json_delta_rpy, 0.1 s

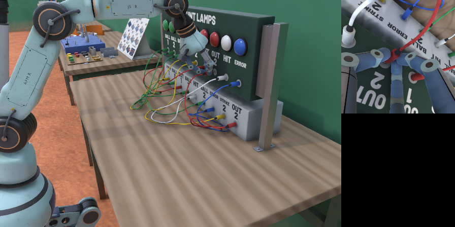R 625 -121 189, 44 0 -90, -11 99 -5, 9, tips 0 -22 145, 3 4 146, -10 3 148. Base. Camera 148 -921 473, 35 83 -43, 91 -41 -3

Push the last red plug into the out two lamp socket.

{"arm": {"position": {"x": -7.2, "y": -1.3, "z": -0.2}, "grip": 0.19, "thumb": {"thumb_x": 0.0, "thumb_y": -7.2, "thumb_z": 1.9}, "index": {"index_x": 13.6, "index_y": 6.8, "index_z": 1.0}, "middle": {"middle_x": -9.5, "middle_y": 6.9, "middle_z": 0.2}}}
